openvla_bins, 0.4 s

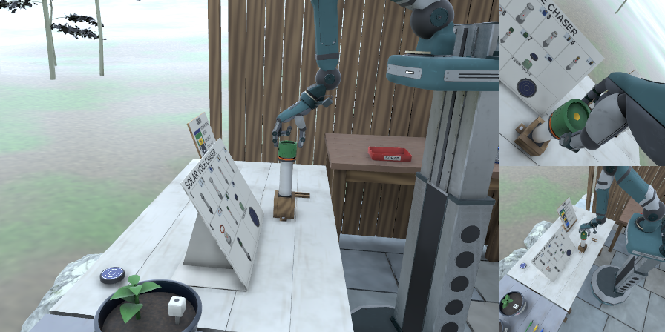R 125 -73 1221, -2 95 31, -100 -3 5, 41, tips 17 9 124, 14 85 125, 6 44 70. Base. Camera 561, 1 -95 -31

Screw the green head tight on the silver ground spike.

128 128 128 128 128 128 68 113 137 127 144 119 127 128 128 128 128 128 128
